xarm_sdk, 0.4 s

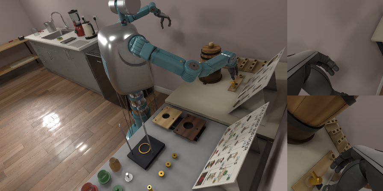R 618 -390 864, 14 -21 -97, 83 55 0, 41, tips 15 19 125, 24 74 126, 7 75 125. L 559 403 1080, 0 1 -100, -100 -3 0, 56, tips 15 -11 125, 24 -82 126, 6 -82 126. Base. Camera -216 -1110 1575, 20 78 -60, 90 -39 -21
right.set_servo_cartesian([617.7, -390.3, 864.0, 180.0, 14.7, 123.5])
right.set_gripper_position(360)
right.move_thumb(14.7, 18.9, 124.8)
right.move_index(23.9, 74.4, 125.6)
right.move_middle(6.5, 74.6, 125.3)
left.set_servo_cartesian([559.4, 402.7, 1080.3, -179.9, 0.5, -88.0])
left.set_gripper_position(498)
left.move_thumb(14.6, -10.9, 124.7)
left.move_index(24.0, -82.2, 125.7)
left.move_middle(5.9, -82.2, 125.9)
base.move(0.0, 0.0, 0.0)

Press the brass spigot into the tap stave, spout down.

right.set_servo_cartesian([617.4, -393.6, 842.4, 179.9, 14.9, 123.6])
right.set_gripper_position(361)
right.move_index(23.5, 73.8, 125.6)
left.set_servo_cartesian([559.3, 402.8, 1080.2, -179.9, 0.4, -88.0])
left.set_gripper_position(502)
left.move_thumb(14.7, -11.0, 124.7)
left.move_index(23.9, -82.4, 125.7)
left.move_middle(5.8, -82.3, 125.9)
base.move(0.0, 0.2, 0.0)
